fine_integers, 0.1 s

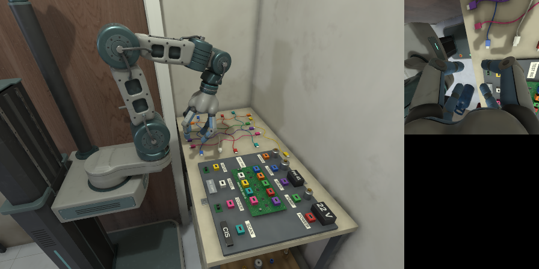R 382 36 141, -32 -6 -94, 55 -82 -14, 58, tips 0 -36 158, 41 0 158, 0 41 158, -41 0 158. Base. Camera 295 -598 562, 14 82 -56, 98 -20 -5
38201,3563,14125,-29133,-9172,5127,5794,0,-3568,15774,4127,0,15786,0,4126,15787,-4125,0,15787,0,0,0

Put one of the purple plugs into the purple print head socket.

37696,8341,11837,-30946,-3101,6054,3978,0,-2968,15774,2827,0,15786,0,2826,15787,-2825,0,15787,2,0,-1
